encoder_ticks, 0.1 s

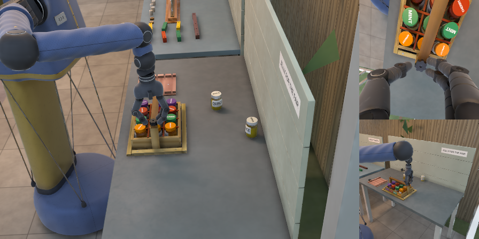R joints 111 57 -116 118 -78 6 121, 653 -363 159, 0 1 -100, 88 47 0, 33, tips 0 -29 176, 15 27 178, -15 27 178. Torso joints 694. Base. Camera 1214 -1734 1185, -25 78 -58, 96 27 -6
3312,2697,727,3387,1166,2122,3421,33,0,-29,176,15,27,178,-15,27,178,694,0,0,2048

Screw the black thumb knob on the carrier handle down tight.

3322,2693,712,3385,1174,2125,3153,34,0,-29,176,15,27,178,-15,27,178,695,0,0,2048
